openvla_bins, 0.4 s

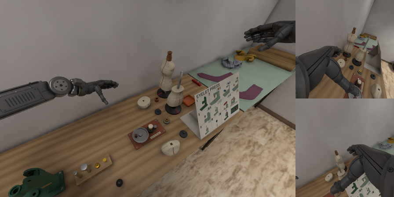R 337 -184 393, -79 28 55, 22 -71 67, 81, tips 13 -22 96, 18 101 97, 4 102 98, -11 102 95, -24 98 78. L -163 -22 563, 78 53 34, -18 71 -68, 81, tips 13 22 97, 18 -100 98, 3 -101 99, -11 -101 96, -23 -97 79. Base. Camera 722, 0 -69 -72

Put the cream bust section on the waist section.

130 128 129 128 128 128 255 128 128 128 128 128 128 128 128 128 128 128 128 128 128 128 129 128 128 128 128 128 254 128 128 128 128 128 128 128 128 128 128 128 128 128 128 128 144 77 144
